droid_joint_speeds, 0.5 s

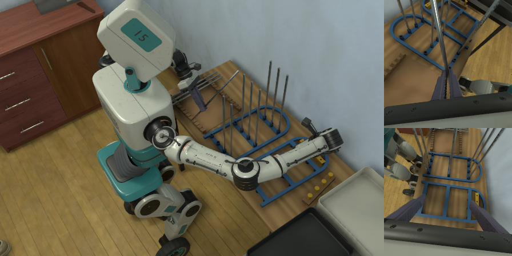R joints 109 68 -108 61 129 -96 -93, 476 -444 958, 2 54 -84, 100 -4 -1, 128. L joints 88 47 -97 131 80 -48 37, 352 10 869, 11 -58 -81, -77 -56 31, 8. Torso joints 294. Base. Camera -246 -1008 2189, 29 56 -78, 84 -54 -8

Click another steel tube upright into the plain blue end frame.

[0.01, 0.00, 0.00, 0.00, 0.00, -0.01, 0.01, 0.00, -0.14, -0.10, -0.04, -0.01, -0.38, 0.48, -0.29, 1.00, -0.005, 0.000, 0.000, 0.000]
